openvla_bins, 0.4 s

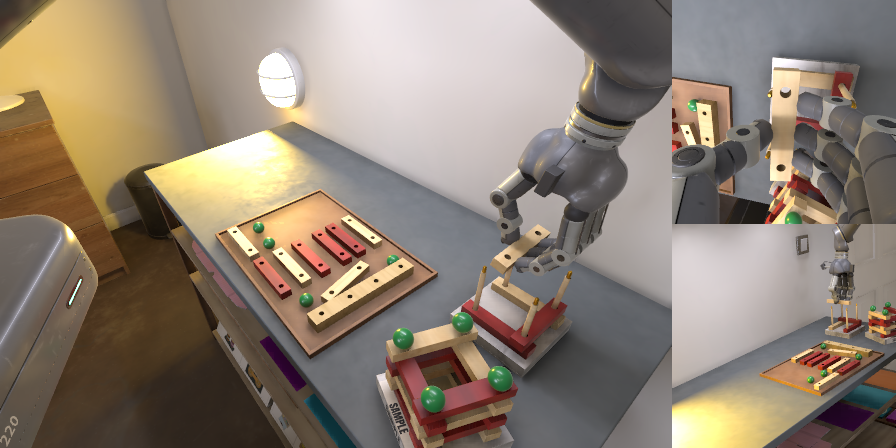R 272 25 548, -6 70 71, 62 58 -52, 17, tips 0 -22 176, 30 19 178, 0 19 178, -30 19 178. Base. Camera 531, -6 -80 -60

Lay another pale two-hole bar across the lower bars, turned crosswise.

132 131 128 128 130 129 4 128 128 128 128 128 128 128 128 128 128 128 128 128 128 128
